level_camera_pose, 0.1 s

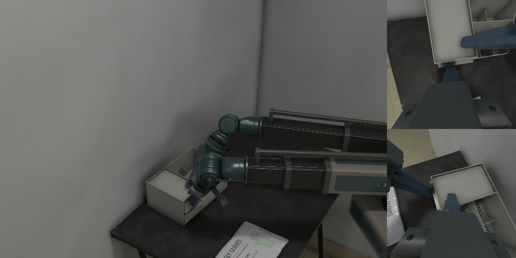R -19 1131 1344, -54 79 -29, -48 0 87, 0. L -3 1158 1280, -19 90 39, 67 -17 72, 0. Camera 1244, 0 56 83, 100 1 0
R495783586446579471452500587000 L499789570481590539567483572000

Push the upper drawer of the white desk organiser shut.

R495783586447580471451500587000 L498789571481590539567483572000
